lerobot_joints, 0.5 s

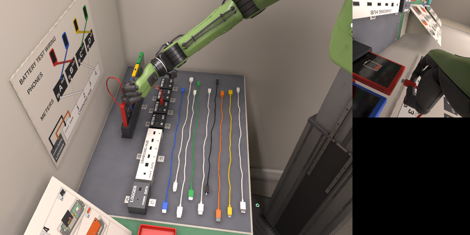R joints -24 49 78 21 -34, 438 -495 181, 80 -49 -33, 51 86 -5, 2, tips 18 34 106, 19 57 108, 7 46 62, -10 44 55. Torso joints 923. Base. Camera 631 219 824, -34 -60 -73, -87 49 0
{"j1.pos": -23.5, "j2.pos": 48.7, "j3.pos": 78.1, "j4.pos": 21.3, "j5.pos": -34.4, "grip.pos": 2, "thumb_x.pos": 18.0, "thumb_y.pos": 34.2, "thumb_z.pos": 106.0, "index_x.pos": 19.1, "index_y.pos": 57.0, "index_z.pos": 107.7, "middle_x.pos": 6.7, "middle_y.pos": 45.6, "middle_z.pos": 62.2, "ring_x.pos": -10.0, "ring_y.pos": 43.6, "ring_z.pos": 55.3, "t1.pos": 923.0, "forward.pos": 0.0, "left.pos": 0.0, "turn_left.pos": 0.0}

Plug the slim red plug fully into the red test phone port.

{"j1.pos": -21.9, "j2.pos": 46.7, "j3.pos": 75.6, "j4.pos": 23.7, "j5.pos": -36.4, "grip.pos": 0, "thumb_x.pos": 18.6, "thumb_y.pos": 42.2, "thumb_z.pos": 102.0, "index_x.pos": 20.4, "index_y.pos": 48.2, "index_z.pos": 102.7, "middle_x.pos": 6.8, "middle_y.pos": 45.7, "middle_z.pos": 62.2, "ring_x.pos": -9.9, "ring_y.pos": 43.0, "ring_z.pos": 55.7, "t1.pos": 922.9, "forward.pos": 0.0, "left.pos": 0.0, "turn_left.pos": 0.0}
